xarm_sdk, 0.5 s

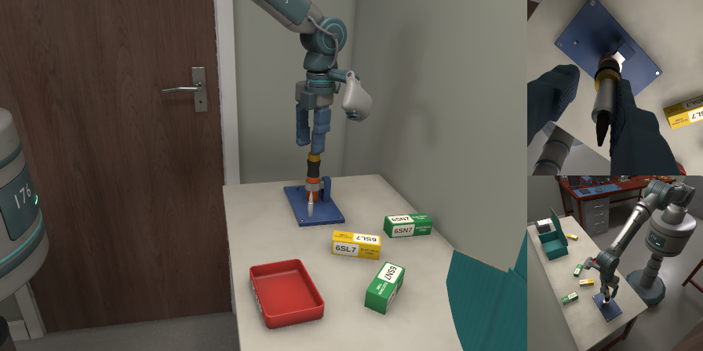R 751 123 162, 0 0 -100, 37 -93 0, 37. Camera 422 -656 478, 22 88 -42, 97 -25 -1
arm.set_servo_cartesian([751.2, 123.1, 161.5, 179.9, 0.2, 21.9])
arm.set_gripper_position(346)

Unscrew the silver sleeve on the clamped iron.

arm.set_servo_cartesian([753.2, 125.4, 161.5, 179.9, 0.4, 42.4])
arm.set_gripper_position(0)
